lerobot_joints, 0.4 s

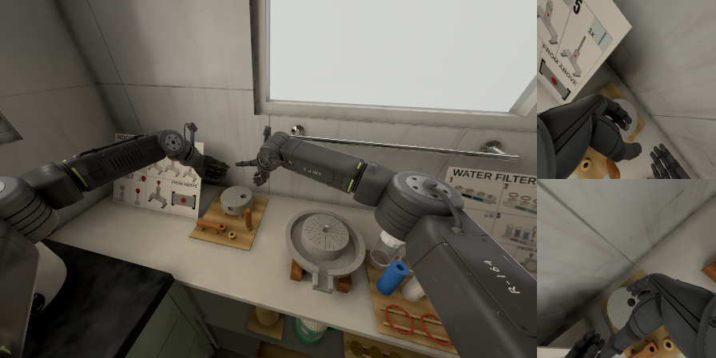R joints 93 7 -89 66 -105 56 -30, 659 125 211, 30 87 -40, 44 -50 -75, 81, tips 13 -10 103, 18 89 104, 3 90 105, -11 90 102, -24 88 86. L joints 99 49 -98 77 110 -52 102, 661 206 212, 20 -89 -40, -49 -45 75, 32, tips 13 -17 105, 18 -61 105, 4 -62 105, -11 -62 102, -23 -64 92. Torso joints 619. Base. Camera 142 9 546, 81 7 -58, 8 -100 0
{"right_j1.pos": 93.0, "right_j2.pos": 6.5, "right_j3.pos": -88.8, "right_j4.pos": 66.3, "right_j5.pos": -104.6, "right_j6.pos": 56.0, "right_j7.pos": -29.7, "right_grip.pos": 100, "right_thumb_x.pos": 12.6, "right_thumb_y.pos": -10.4, "right_thumb_z.pos": 103.3, "right_index_x.pos": 17.7, "right_index_y.pos": 89.0, "right_index_z.pos": 104.3, "right_middle_x.pos": 3.3, "right_middle_y.pos": 89.6, "right_middle_z.pos": 105.3, "right_ring_x.pos": -10.5, "right_ring_y.pos": 89.9, "right_ring_z.pos": 102.2, "right_little_x.pos": -23.7, "right_little_y.pos": 87.9, "right_little_z.pos": 85.7, "left_j1.pos": 98.8, "left_j2.pos": 49.3, "left_j3.pos": -98.2, "left_j4.pos": 76.5, "left_j5.pos": 109.8, "left_j6.pos": -52.2, "left_j7.pos": 101.8, "left_grip.pos": 40, "left_thumb_x.pos": 12.6, "left_thumb_y.pos": -16.9, "left_thumb_z.pos": 104.5, "left_index_x.pos": 18.0, "left_index_y.pos": -61.5, "left_index_z.pos": 105.5, "left_middle_x.pos": 3.7, "left_middle_y.pos": -61.8, "left_middle_z.pos": 104.9, "left_ring_x.pos": -10.6, "left_ring_y.pos": -62.3, "left_ring_z.pos": 102.4, "left_little_x.pos": -23.2, "left_little_y.pos": -63.7, "left_little_z.pos": 91.6, "t1.pos": 619.1, "forward.pos": 0.0, "left.pos": 0.0, "turn_left.pos": 0.0}

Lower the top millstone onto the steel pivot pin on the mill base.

{"right_j1.pos": 91.6, "right_j2.pos": 3.0, "right_j3.pos": -89.3, "right_j4.pos": 61.0, "right_j5.pos": -105.0, "right_j6.pos": 54.4, "right_j7.pos": -31.1, "right_grip.pos": 100, "right_thumb_x.pos": 12.5, "right_thumb_y.pos": -10.3, "right_thumb_z.pos": 103.3, "right_index_x.pos": 17.8, "right_index_y.pos": 89.0, "right_index_z.pos": 104.3, "right_middle_x.pos": 3.3, "right_middle_y.pos": 89.6, "right_middle_z.pos": 105.3, "right_ring_x.pos": -10.6, "right_ring_y.pos": 89.9, "right_ring_z.pos": 102.2, "right_little_x.pos": -23.7, "right_little_y.pos": 87.8, "right_little_z.pos": 85.8, "left_j1.pos": 96.0, "left_j2.pos": 49.0, "left_j3.pos": -97.0, "left_j4.pos": 71.7, "left_j5.pos": 111.5, "left_j6.pos": -52.3, "left_j7.pos": 96.8, "left_grip.pos": 40, "left_thumb_x.pos": 12.7, "left_thumb_y.pos": -16.9, "left_thumb_z.pos": 104.5, "left_index_x.pos": 18.0, "left_index_y.pos": -61.5, "left_index_z.pos": 105.5, "left_middle_x.pos": 3.7, "left_middle_y.pos": -61.8, "left_middle_z.pos": 104.8, "left_ring_x.pos": -10.5, "left_ring_y.pos": -62.4, "left_ring_z.pos": 102.4, "left_little_x.pos": -23.1, "left_little_y.pos": -63.7, "left_little_z.pos": 91.3, "t1.pos": 619.1, "forward.pos": 0.1, "left.pos": 0.0, "turn_left.pos": 0.0}
